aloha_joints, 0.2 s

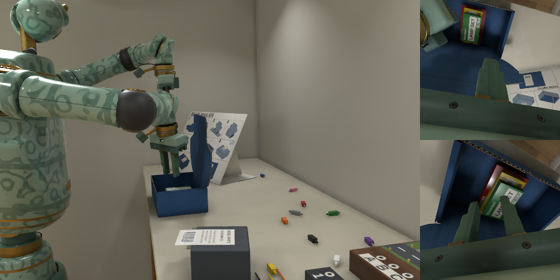R joints 89 22 -88 103 108 -98 69, 461 -23 921, 7 15 -99, -66 74 7, 30. L joints 123 26 -97 99 145 -110 109, 464 86 1097, 3 1 -100, -3 100 1, 0. Torso joints 300. Base. Camera 391 -1126 1165, 17 98 -14, 98 -18 -3
[2.139, 0.447, -1.697, 1.733, 2.535, -1.912, 1.909, 0.00, 1.545, 0.392, -1.528, 1.796, 1.882, -1.705, 1.200, 0.27, 0.300, 0.000, 0.000, 0.000]

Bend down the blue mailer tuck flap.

[2.149, 0.352, -1.695, 1.530, 2.577, -1.964, 1.852, 0.00, 1.466, 0.517, -1.443, 1.885, 1.864, -1.672, 0.786, 0.14, 0.300, 0.000, 0.000, 0.000]
